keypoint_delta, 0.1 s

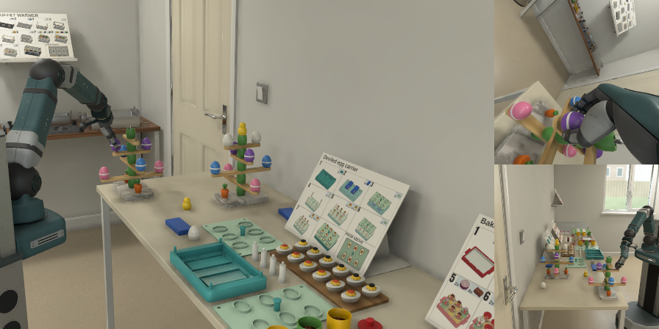R -512 532 2141, 40 91 14, -34 0 94, 33, tips 15 22 124, 22 69 126, 5 69 125. Base. Camera 745, 1 27 96, 100 -3 0

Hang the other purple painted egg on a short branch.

R500508500495499514505499486t502515497i500488498m499497499 B500500500
